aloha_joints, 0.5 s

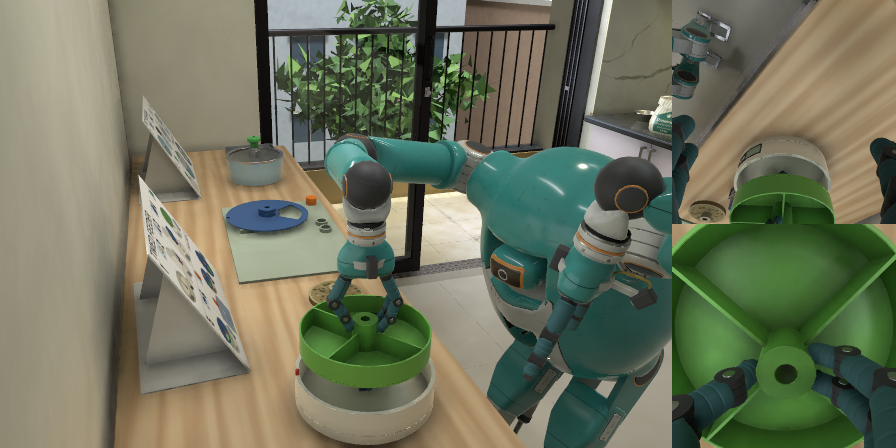R joints 127 29 -73 70 101 -98 -93, 525 59 155, -1 0 -100, -96 28 1, 33, tips 0 -25 145, 12 25 147, -12 24 146. L joints 148 110 -94 123 -59 91 73, 383 308 223, 11 -20 -97, 89 46 1, 126, tips 0 75 145, 12 -74 147, -12 -74 147. Torso joints 384. Base. Camera 948 767 675, -43 -82 -39, -89 46 1
[2.587, 1.928, -1.649, 2.154, -1.036, 1.588, 1.267, 1.00, 0.000, 0.075, 0.145, 0.012, -0.074, 0.147, -0.012, -0.074, 0.147, 2.222, 0.503, -1.267, 1.227, 1.762, -1.709, -1.626, 0.26, 0.000, -0.025, 0.145, 0.012, 0.025, 0.147, -0.012, 0.024, 0.146, 0.384, 0.000, 0.000, 0.000]

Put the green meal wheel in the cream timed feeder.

[2.587, 1.928, -1.649, 2.155, -1.036, 1.588, 1.267, 1.00, 0.000, 0.075, 0.145, 0.012, -0.074, 0.147, -0.012, -0.074, 0.147, 2.200, 0.502, -1.272, 1.242, 1.747, -1.691, -1.620, 0.14, 0.000, 0.001, 0.134, 0.012, 0.003, 0.139, -0.012, 0.004, 0.139, 0.384, 0.000, 0.000, 0.000]
